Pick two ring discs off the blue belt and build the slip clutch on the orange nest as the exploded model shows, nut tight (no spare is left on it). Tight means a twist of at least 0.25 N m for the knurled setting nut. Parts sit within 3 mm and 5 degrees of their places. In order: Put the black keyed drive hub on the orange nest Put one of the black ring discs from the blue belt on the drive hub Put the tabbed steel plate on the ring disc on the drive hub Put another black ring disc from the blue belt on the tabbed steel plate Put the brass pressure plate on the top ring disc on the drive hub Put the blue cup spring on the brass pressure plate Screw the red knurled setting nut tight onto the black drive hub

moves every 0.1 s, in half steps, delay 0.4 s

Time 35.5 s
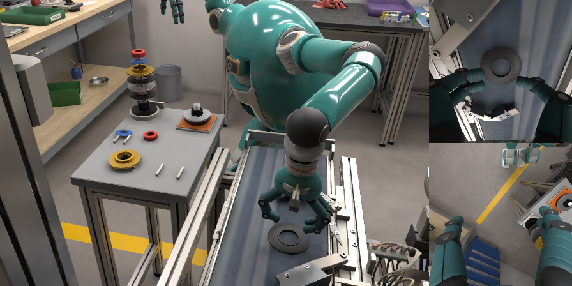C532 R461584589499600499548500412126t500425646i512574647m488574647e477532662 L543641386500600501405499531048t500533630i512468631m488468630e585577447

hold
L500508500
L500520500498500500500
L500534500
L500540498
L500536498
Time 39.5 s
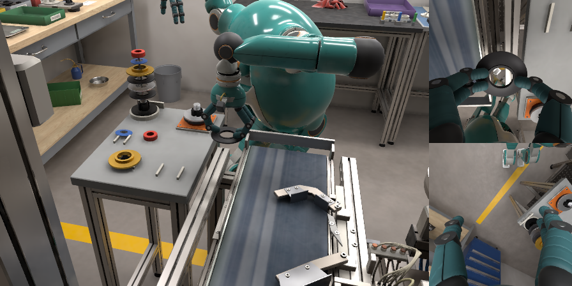C532 R461584589499600500548500412126t500425646i512574647m488574647e477532662 L508630463500600499405501531040t500530630i512474631m488473631e579575446

L456502596
L456500594e387510516
L458500592e392502526
L465500577e410502528
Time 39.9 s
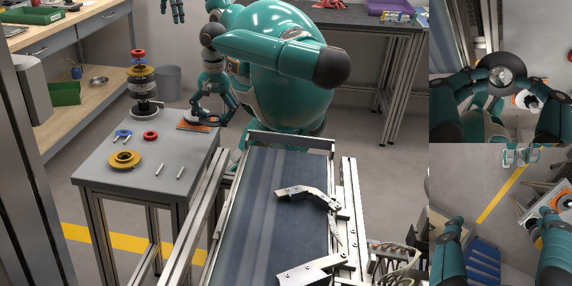C532 R461584589499600500548500412126t500425646i512574647m488574647e477532662 L499630485500600499405500531040t500530630i512474631m488473631e557580444

L475502554
L487502529
L495500510
hold
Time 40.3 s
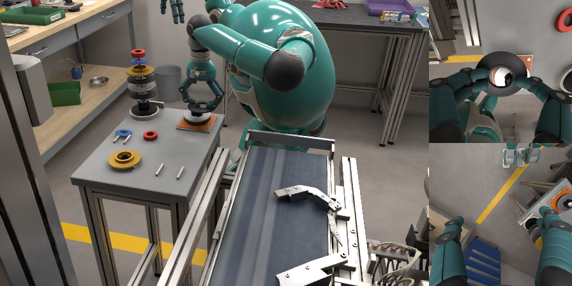C532 R461584589499600500548500412126t500425646i512574647m488574647e477532662 L490630505500600499405500531040t500530630i512474631m488473631e534582449

hold
hold
hold
hold
